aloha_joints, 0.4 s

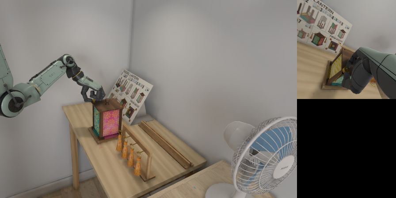R joints -52 3 107 -35 -89 56, 457 307 190, 5 -1 -100, 98 -16 5, 7, tips 19 38 128, 24 74 130, 8 54 75, -13 51 68. Torso joints 819. Base. Camera 340 -715 660, 37 84 -39, 93 -36 10
[-0.911, 0.055, 1.873, -0.603, -1.554, 0.969, 0.06, 0.019, 0.038, 0.128, 0.024, 0.074, 0.130, 0.008, 0.054, 0.075, -0.013, 0.051, 0.068, 0.819, 0.000, 0.000, 0.000]

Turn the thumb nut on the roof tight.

[-0.912, 0.058, 1.869, -0.600, -1.556, 0.967, 0.07, 0.019, 0.037, 0.128, 0.024, 0.075, 0.130, 0.008, 0.054, 0.076, -0.013, 0.051, 0.068, 0.819, 0.000, 0.000, 0.000]
